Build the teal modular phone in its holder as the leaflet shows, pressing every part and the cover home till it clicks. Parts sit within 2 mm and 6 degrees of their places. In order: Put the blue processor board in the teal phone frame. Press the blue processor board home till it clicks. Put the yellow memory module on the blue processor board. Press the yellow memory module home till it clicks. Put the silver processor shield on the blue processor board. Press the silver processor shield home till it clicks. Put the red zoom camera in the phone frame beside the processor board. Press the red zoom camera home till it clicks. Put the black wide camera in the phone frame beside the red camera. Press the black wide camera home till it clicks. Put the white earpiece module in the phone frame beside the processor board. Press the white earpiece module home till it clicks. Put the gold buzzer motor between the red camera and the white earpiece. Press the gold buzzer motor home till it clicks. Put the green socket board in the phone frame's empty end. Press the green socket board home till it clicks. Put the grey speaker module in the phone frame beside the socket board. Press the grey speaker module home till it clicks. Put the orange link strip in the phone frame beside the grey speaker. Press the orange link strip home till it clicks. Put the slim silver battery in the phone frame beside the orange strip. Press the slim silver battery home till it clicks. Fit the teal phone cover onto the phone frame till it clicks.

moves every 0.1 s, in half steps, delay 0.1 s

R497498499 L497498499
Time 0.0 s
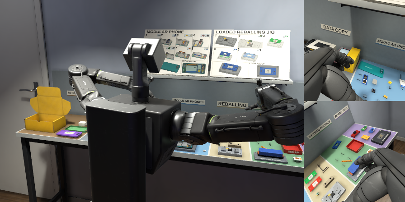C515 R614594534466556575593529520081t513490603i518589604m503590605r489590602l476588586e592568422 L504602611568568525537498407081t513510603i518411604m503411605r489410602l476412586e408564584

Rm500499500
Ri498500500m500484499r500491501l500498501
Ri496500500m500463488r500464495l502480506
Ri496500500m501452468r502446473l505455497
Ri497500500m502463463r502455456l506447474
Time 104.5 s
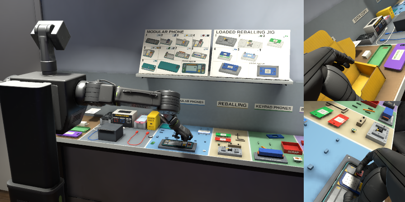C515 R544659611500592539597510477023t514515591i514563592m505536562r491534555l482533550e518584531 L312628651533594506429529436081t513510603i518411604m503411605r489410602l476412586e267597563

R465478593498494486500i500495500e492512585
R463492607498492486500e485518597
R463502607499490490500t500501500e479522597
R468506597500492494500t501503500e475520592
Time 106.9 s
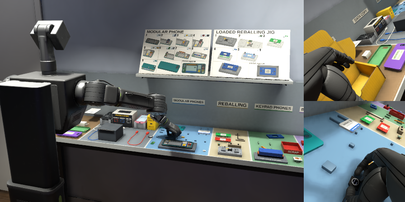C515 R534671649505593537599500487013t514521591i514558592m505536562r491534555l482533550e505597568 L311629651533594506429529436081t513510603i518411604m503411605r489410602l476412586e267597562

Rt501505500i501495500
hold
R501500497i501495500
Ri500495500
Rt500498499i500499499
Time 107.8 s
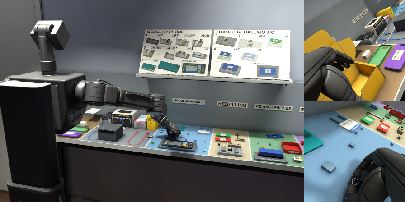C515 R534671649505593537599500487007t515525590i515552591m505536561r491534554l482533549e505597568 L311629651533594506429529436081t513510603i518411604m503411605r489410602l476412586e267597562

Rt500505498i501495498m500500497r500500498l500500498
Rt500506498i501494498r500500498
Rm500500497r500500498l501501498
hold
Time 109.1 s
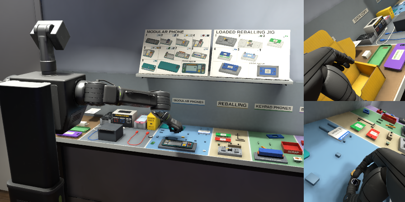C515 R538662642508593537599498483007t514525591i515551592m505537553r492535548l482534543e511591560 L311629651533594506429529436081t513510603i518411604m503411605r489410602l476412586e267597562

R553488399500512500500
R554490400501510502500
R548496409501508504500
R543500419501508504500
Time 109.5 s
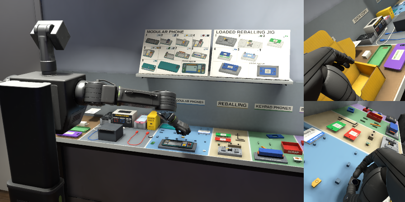C515 R548660624511593536597498477007t514525591i515551592m505537553r492535547l482534543e516588546 L311628651533594506429529436081t513510603i518411604m503411605r489410602l476412586e267597562

R533510439
R522518457499504503500
R513516475
hold
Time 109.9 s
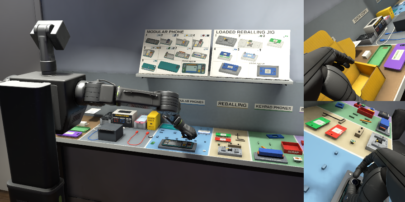C515 R554661613511593536596499473007t514525591i515551592m505537553r492535547l482534543e517586537 L311628651533594506429529436081t513510603i518411604m503411605r489410602l476412586e267597563

R501502496
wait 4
R497500499
hold
hold
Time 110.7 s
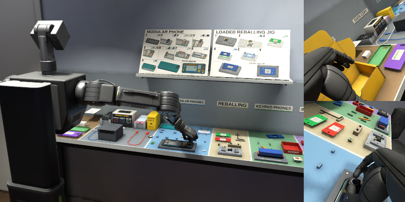C515 R555662611510593536596500473007t514525591i515551592m505537553r492535547l482534543e517586536 L311628651533594506429529436081t513510603i518411604m503411605r489410602l476412586e267597563

hold
R497506499
R498512501502502499500
R498516501
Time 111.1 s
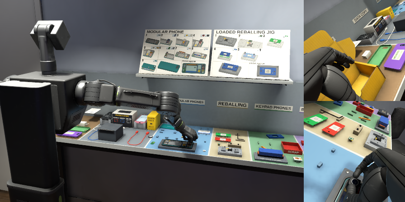C515 R554663611510593536596500473007t514525591i515551592m505537553r492535547l482534543e517586537 L311628651533594506429529436081t513510603i518411604m503411605r489410602l476412586e267597563

R499514498
hold
hold
R499500498
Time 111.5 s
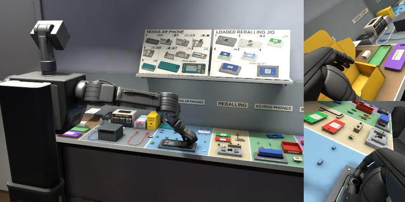C515 R554666611511593536596500472007t514525591i515551592m505537553r492535547l482534543e517587538 L311628651533594506429529436081t513510603i518411604m503411605r489410602l476412586e267597563

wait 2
Rt501503499i501497499
Rt500501500i500499500
Rt500499500i500501500
Rt500498500i500502500
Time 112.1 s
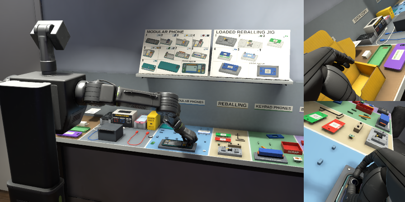C515 R554666611511593536596500472007t515525591i515551592m505537553r492535547l482534543e517587538 L311628651533594506429529436081t513510603i518411604m503411605r489410602l476412586e267597563

Rt500497500i500503500
Ri499504500m500500501r500500501l500500501
Rt500499500m500500502
hold
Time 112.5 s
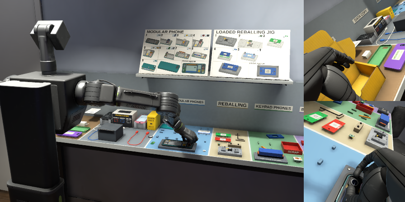C515 R554666612511593536596500472011t514522591i515555592m505537553r492535548l482534543e517587538 L311628651533594506429529436081t513510603i518411604m503411605r489410602l476412586e267597563

Ri500502500r500500501l500500501
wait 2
R499492498t499495500i499506500m500499503r500500502l501499502
R499484498t499489501i499510499m500499504l501499503e502488499
R499478498t498486503i498515503m500500505l500499503
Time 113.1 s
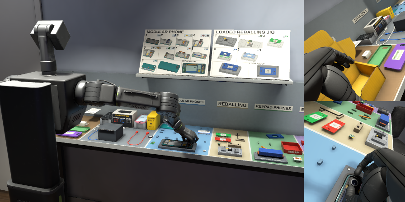C515 R554665612511593536596500472015t514520591i514559592m505537556r492535550l482533545e517587538 L311628651533594506429529436081t513510603i518411604m503411605r489410602l476412586e267597563

R499478498501500502500t499486505i499513505m500500504r500500502l500500503
R492480501501498504500m500500503
R484484503502498506500m500500502
R476490504503496510500t500498501i500501501r500500502l500500501
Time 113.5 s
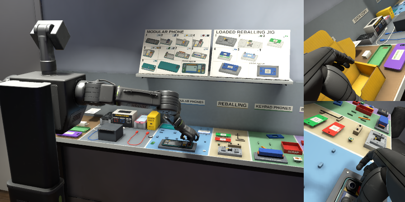C515 R553662612509593537596501473037t513505596i513574597m505536561r492535552l482533549e517585536 L311628651533594506429529436081t513510603i518411604m503411605r489410602l476412586e267597563

R472494503504496511500l500500501
R470496504502496512500
R472498503503496510500r500500501
R478502503502496508500
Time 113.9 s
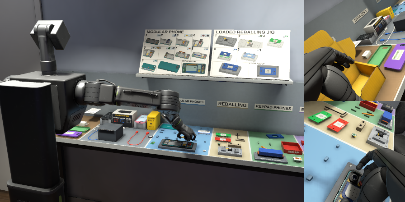C515 R548661613503592538596508475039t513504596i513575597m505537562r492535554l482533550e517584535 L311628651533594506429529436081t513510603i518411604m503411605r489410602l476412586e267597563

R484506501502496506500
R490504501501498504500r500499501
hold
hold
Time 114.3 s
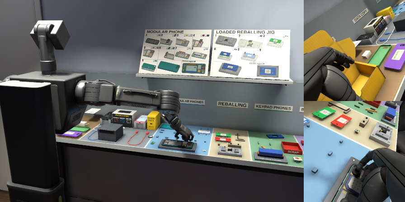C515 R546661613499592539597511476039t513504596i513575597m505537562r492534555l482533550e517584534 L311628651533594506429529436081t513510603i518411604m503411605r489410602l476412586e267597563

hold
R499504498
R501510497
R501514497
R500514500
R500516500
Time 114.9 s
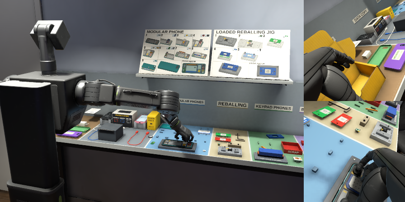C515 R546662613499592539597511476039t513504596i513574597m505537562r492534555l482533550e517585535 L311628651533594506429529436081t513510603i518411604m503411605r489410602l476412586e267597563

R500518500
hold
R500516500
Ri499500502
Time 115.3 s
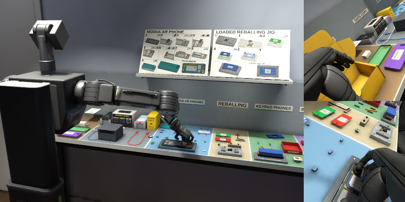C515 R546663613500592539597510476039t513504596i514574596m505537562r492534555l482533550e517585536 L311629651533594506429529436081t513510603i518411604m503411605r489410602l476412586e267597563

Ri498500503
hold
R500512500t500502497i499496498
R500496500t501508495i500491496
R503478497t501512495i500487496
R516458484500500500500t501511497i501488498
